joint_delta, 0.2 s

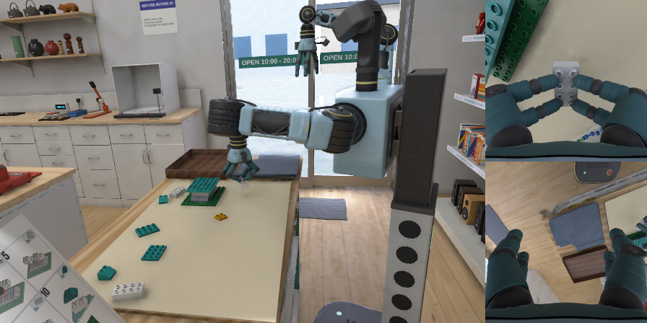R joints 2 140 27 92 -36 107 113, 359 -311 426, 0 0 -100, 0 100 0, 112, tips 19 -66 131, 19 66 131, -19 66 131, -19 -66 131. L joints 103 33 -110 103 -82 75 -56, 452 101 70, -1 -1 -100, -54 -84 1, 14, tips 19 15 109, 19 -15 109, -19 -15 109, -19 15 109. Torso joints 650. Base. Camera -171 1039 518, 52 -80 -31, -85 -53 -6

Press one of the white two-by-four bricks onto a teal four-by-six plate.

L515505508420528531584486t500495497i500509494m500509494r500491494
